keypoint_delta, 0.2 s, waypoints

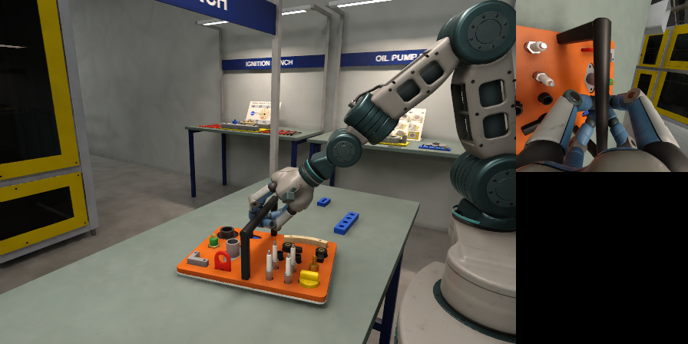R 3 296 684, -67 70 23, -23 -50 83, 3, tips 0 -11 155, 13 0 153, 0 11 156, -11 0 155. Base. Camera 413, 0 26 97, 100 -1 0

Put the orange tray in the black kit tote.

R501466499495493506498497498t500517489i477500485m500469478r530500478
